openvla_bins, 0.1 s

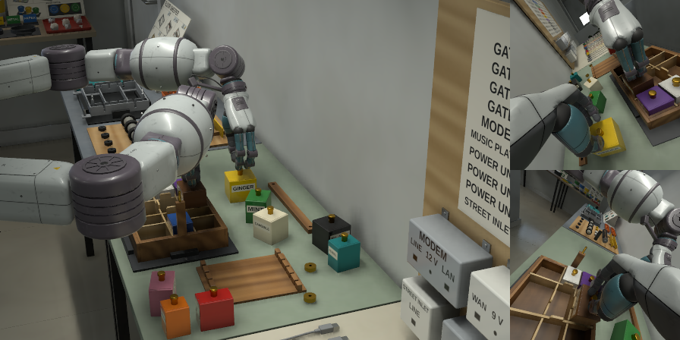R -154 17 1818, 4 90 43, -10 -42 90, 5, tips 21 44 153, 34 72 154, 8 68 154. L -41 -28 1950, 1 92 40, -42 -36 84, 31, tips 21 -32 153, 34 -83 154, 9 -84 154. Base. Camera 1708, -2 -92 -40

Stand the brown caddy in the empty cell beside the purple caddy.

128 133 130 128 128 128 0 128 128 128 128 128 128 128 128 128 128 128 128 128 128 128 66 128 128 128 128 128 128 128 128 128 128 128 128
